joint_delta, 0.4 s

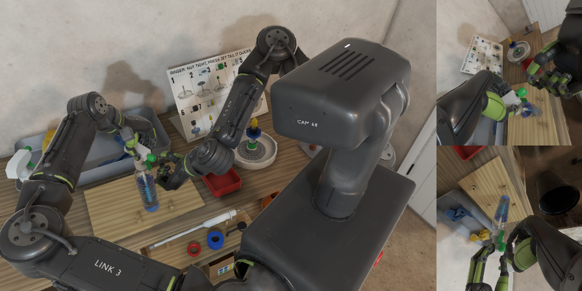R joints 117 12 -114 125 50 -71 -55, 466 17 1085, 99 13 -9, -11 16 -98, 0, tips 18 39 107, 19 52 108, 6 43 74, -10 40 66, -22 39 59. L joints 97 26 -88 77 117 -67 -39, 520 21 1088, 0 1 -100, -4 100 1, 22, tips 15 -27 124, 20 -64 125, 4 -63 125, -12 -62 122, -27 -60 108. Torso joints 453. Base. Camera -39 350 1694, 48 -55 -68, -75 -67 1

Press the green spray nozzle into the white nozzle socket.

R496500497486498509490501t500503498i501496498m500500497r500500497l501500497 L499500500500500501499485t499467487i500519493m501509496r500505498l500501500 B500500500
